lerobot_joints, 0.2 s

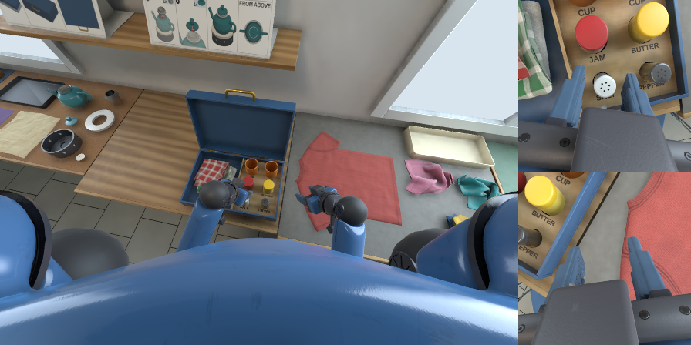R joints 7 -32 147 20 -85 -32, 338 -172 131, 51 28 -81, 47 -88 0, 50. L joints -29 -18 142 1 -96 -2, 349 60 131, 39 -25 -89, -53 -85 0, 43. Torso joints 677. Base. Head 0 63. Camera 94 0 783, 45 0 -89, 0 -100 0
{"right_j1.pos": 7.3, "right_j2.pos": -31.8, "right_j3.pos": 146.7, "right_j4.pos": 20.0, "right_j5.pos": -85.0, "right_j6.pos": -31.8, "right_grip.pos": 53, "left_j1.pos": -29.2, "left_j2.pos": -18.3, "left_j3.pos": 141.8, "left_j4.pos": 1.4, "left_j5.pos": -95.8, "left_j6.pos": -2.3, "left_grip.pos": 45, "t1.pos": 676.9, "forward.pos": 0.0, "left.pos": 0.0, "turn_left.pos": 0.0, "pan.pos": 0.1, "tilt.pos": 63.0}

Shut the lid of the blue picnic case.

{"right_j1.pos": 7.3, "right_j2.pos": -31.7, "right_j3.pos": 146.6, "right_j4.pos": 20.0, "right_j5.pos": -85.1, "right_j6.pos": -31.8, "right_grip.pos": 53, "left_j1.pos": -28.3, "left_j2.pos": -17.2, "left_j3.pos": 141.0, "left_j4.pos": 1.8, "left_j5.pos": -96.2, "left_j6.pos": -3.0, "left_grip.pos": 45, "t1.pos": 676.9, "forward.pos": -5.1, "left.pos": 0.0, "turn_left.pos": 0.0, "pan.pos": 0.1, "tilt.pos": 62.9}
